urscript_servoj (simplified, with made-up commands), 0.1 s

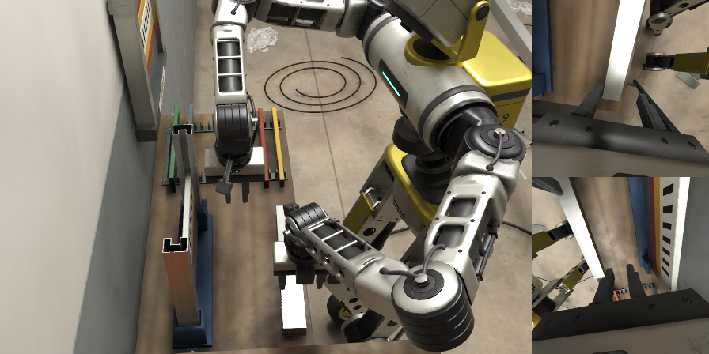R joints 104 11 -110 94 -77 78 1, 406 -9 951, -1 -9 -100, 98 -20 0, 23. L joints 93 50 -119 126 78 -61 153, 320 161 856, -3 -12 -99, -97 23 0, 61. Torso joints 425. Base. Camera 548 744 1790, -18 -67 -72, -97 26 0
right: servoj([1.8098, 0.1848, -1.9132, 1.6442, -1.3493, 1.3536, 0.0175])
right: rq_move(202)
left: servoj([1.6276, 0.8769, -2.0855, 2.2005, 1.3677, -1.0630, 2.6777])
left: rq_move(114)
set_torso([0.425])
set_base([0.000, 0.000, 0.0000])

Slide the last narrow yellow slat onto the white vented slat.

right: servoj([1.8101, 0.3119, -1.9607, 1.8577, -1.4171, 1.2986, 0.1046])
left: servoj([1.6278, 0.8761, -2.0853, 2.2007, 1.3673, -1.0638, 2.6788])
set_base([0.000, 0.000, 0.0003])
